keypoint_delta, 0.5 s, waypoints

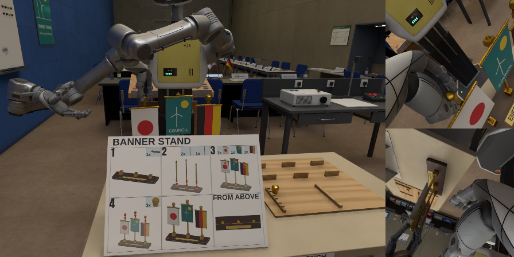R -440 217 1012, 94 -33 -8, 34 93 16, 104, tips 9 -10 133, 25 112 135, 7 113 135, -11 113 131. L -176 195 965, -1 100 1, -21 1 -98, 16, tips 16 -37 133, 25 -67 135, 6 -70 135, -11 -64 131. Base. Camera 509, 1 31 95, 100 -2 0

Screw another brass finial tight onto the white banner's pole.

R501500500 L499501502501499493505500501t500500499i501499500m500497500r500498500 B500500500
